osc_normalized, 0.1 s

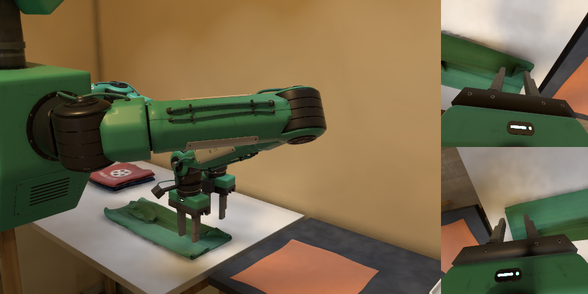R 418 -155 65, 0 1 -100, 2 100 1, 41. L 552 -125 76, 1 1 -100, 16 -99 -1, 40. Base. Camera -361 -970 631, 71 64 -28, 67 -74 1

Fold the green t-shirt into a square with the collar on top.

[-0.003, 0.003, -0.009, 0.002, 0.004, 0.010, 0.26, 0.001, -0.029, -0.021, 0.003, 0.005, -0.037, 0.27, 0.000, 0.000, 0.000]
